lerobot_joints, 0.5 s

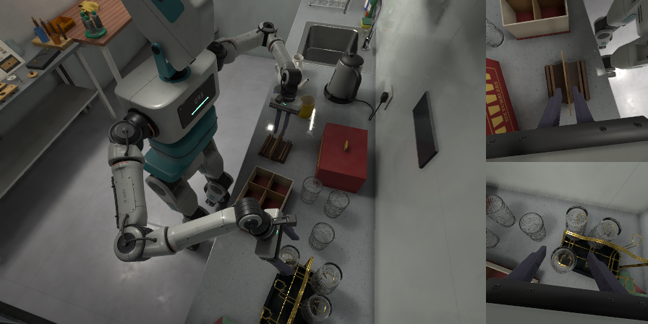R joints 69 48 -60 96 -117 77 27, 618 -245 191, 51 14 -85, 25 -97 -1, 92. L joints 68 76 -75 125 -88 76 -40, 357 259 107, 2 -26 -96, -100 -6 0, 24. Torso joints 377. Base. Camera 611 -519 1000, -29 50 -81, 87 48 -1
{"right_j1.pos": 69.4, "right_j2.pos": 48.2, "right_j3.pos": -59.6, "right_j4.pos": 95.8, "right_j5.pos": -116.7, "right_j6.pos": 77.3, "right_j7.pos": 27.4, "right_grip.pos": 72, "left_j1.pos": 68.0, "left_j2.pos": 76.2, "left_j3.pos": -75.0, "left_j4.pos": 124.9, "left_j5.pos": -88.2, "left_j6.pos": 75.7, "left_j7.pos": -39.9, "left_grip.pos": 19, "t1.pos": 377.0, "forward.pos": 0.0, "left.pos": 0.0, "turn_left.pos": 0.0}

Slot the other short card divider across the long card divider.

{"right_j1.pos": 69.4, "right_j2.pos": 48.3, "right_j3.pos": -59.6, "right_j4.pos": 95.9, "right_j5.pos": -116.6, "right_j6.pos": 77.3, "right_j7.pos": 27.4, "right_grip.pos": 72, "left_j1.pos": 64.0, "left_j2.pos": 75.2, "left_j3.pos": -77.3, "left_j4.pos": 123.6, "left_j5.pos": -92.5, "left_j6.pos": 71.4, "left_j7.pos": -40.4, "left_grip.pos": 19, "t1.pos": 377.0, "forward.pos": 0.0, "left.pos": 0.0, "turn_left.pos": 0.0}
